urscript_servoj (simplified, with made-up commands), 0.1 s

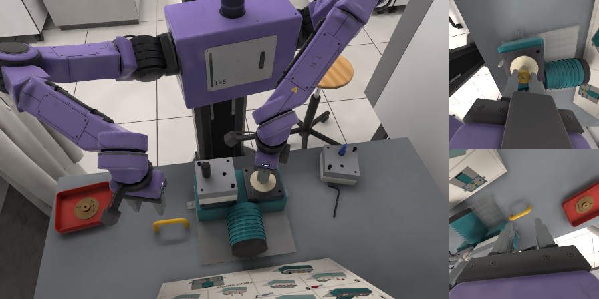R joints 150 67 40 115 -35 -107 -82, 436 -318 180, 0 0 -100, -44 -90 0, 44. L joints 144 -1 49 102 -13 -66 138, 409 -30 138, -1 -1 -100, 85 -52 0, 25. Torso joints 652. Base. Camera 770 -243 807, -56 17 -81, 30 95 -1
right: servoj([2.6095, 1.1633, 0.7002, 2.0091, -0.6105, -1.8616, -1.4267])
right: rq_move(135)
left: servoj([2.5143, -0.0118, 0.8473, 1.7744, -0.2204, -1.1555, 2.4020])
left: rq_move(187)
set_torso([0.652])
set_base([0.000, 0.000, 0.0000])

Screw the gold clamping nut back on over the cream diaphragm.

left: servoj([2.5069, -0.0176, 0.8417, 1.7765, -0.2288, -1.1406, 2.3989])
left: rq_move(255)
set_base([0.000, 0.000, 0.0002])
